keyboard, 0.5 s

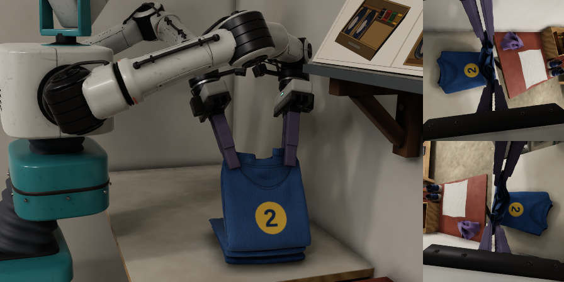R 170 279 1084, -8 88 -46, -17 45 88, 7. L 49 279 1060, 32 87 -38, 17 -45 -88, 6. Base. Camera 489, 0 21 98, 100 -2 0

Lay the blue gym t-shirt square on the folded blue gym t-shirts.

R> a6 f21 w35 k2 x2 L> a5 f21 w35 k2 x1
